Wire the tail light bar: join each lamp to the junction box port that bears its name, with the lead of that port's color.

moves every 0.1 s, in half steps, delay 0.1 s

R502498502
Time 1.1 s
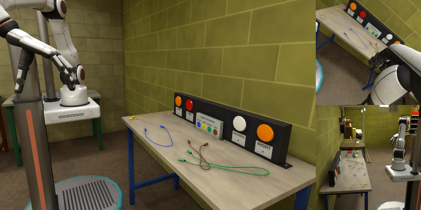C514 R400524424500600500588500548136t521485675i530648677m506649678r482650673l460647646e376441505

Ri499500500m500498500
Ri497500500m500473498r500485502l500497502
R500500504i494500500m501437479r501441491l502469509
Ri493500499m502423446r502416458l509424494
Rm503444439r503429424l510414454
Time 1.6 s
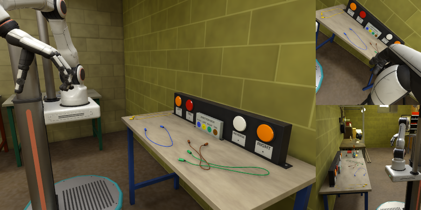C514 R400524424500600500588500548110t521484675i524647677m507585655r483589661l464610655e376441505

Rm502477456r501467433l506445433
Rm501495483r501494465l502484452
Rm500498491l500501479
Rm500500494r501501498l501501494
Rm500500495l501502495 B499497500
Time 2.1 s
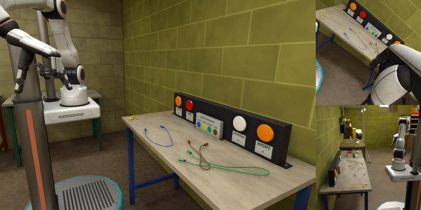C514 R400524424500600500588500548097t521484675i522643678m508562607r485557595l469555587e376441505

Rl501501498 B498488499
Rl500500498 B496475498
B495463497
B493454496
Rl501500500 B492446495
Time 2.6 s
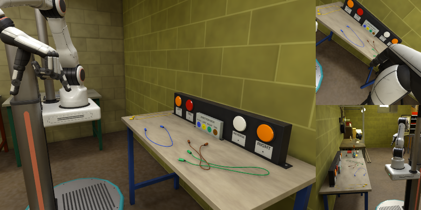C514 R404524410500600499588500547097t521484675i522643678m509562606r486557594l469555585e381441491

B490440494
B490437494
B490436494
B490438495
B491444495
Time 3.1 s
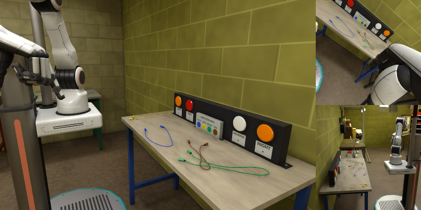C514 R414524376500600500589500545097t521484675i522643678m509562606r486557594l470555585e392441458

B492451496
B494458496
B495468497
B497480498
B499492499
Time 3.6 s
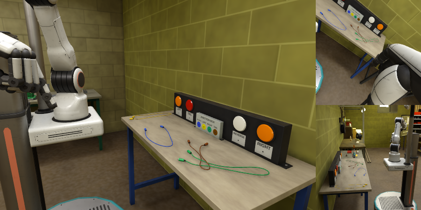C514 R419524357500600500590500544097t521484675i522643678m509562606r486557594l470555585e398441440

hold
hold
hold
hold
hold
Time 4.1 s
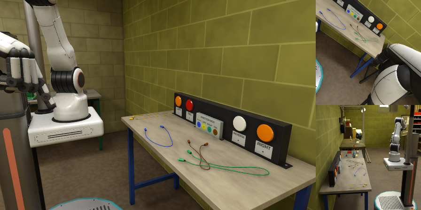C514 R419524356500600500590500544097t521484675i522643678m509562606r486557594l470555585e398441438

hold
R510504510502502506500t500503501i499499500
R519508517506502514500t500508501i500494500
R531512525509504522500t500511501i500491500
R539518531509506528500t500512500i500491499
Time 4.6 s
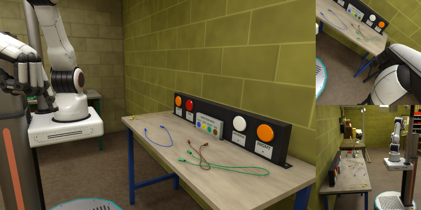C514 R422526359491599504590507543085t522492677i522636679m509562606r486557594l470555585e400441439

R545520539509506534500t500512500i500491499
R547520541507506536500t500513500i500489500
R547520541503508536500t500513500i500488500
R547522541499508534500t500512500i500488500
R549522543497508532500t500512500i500488495
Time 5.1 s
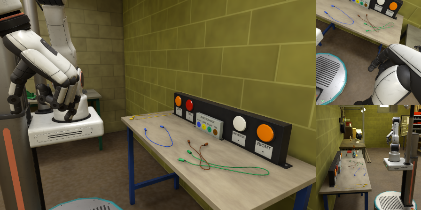C514 R433532370459590511586535537057t522512676i522618678m509562606r486557594l470555585e408440442

R549522543493508532500t500510498i500488488
R549524545491508532500t500510492i502488480
R549524545487508530500t500510484i502489484
R551524546483506529500t501507485i502490491
R551524548479506527500t500503492i501490498
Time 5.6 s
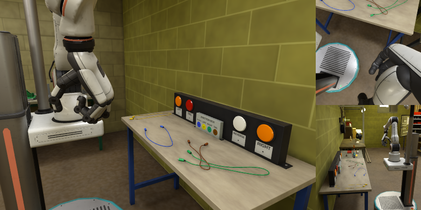C514 R445538381433574507573563526030t522529662i524598657m509562606r486557594l470555585e415439447

R553524548475506523500t501506492i500494499
R555526548473506521500t502511495i501495500
R553526548470506517500i501496500
R551526548468504513500t501508499
R554524550466502507500i500498500
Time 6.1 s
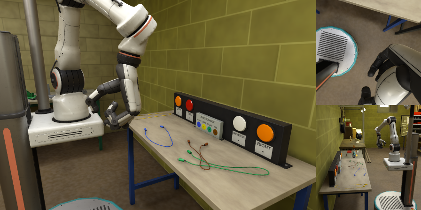C514 R459545392419559494559581503014t524540655i525590657m509562605r486557594l470555585e421439453

R554524550466502503500
R552524550466502497500t500502500
R552526550466500493500t500499499i500498499r500500499
R551524548468500489500t500502498i500495498m500500498r500500497l500501498
R551524548470500485500t500500499i500499500m501500500r500500499l500501500
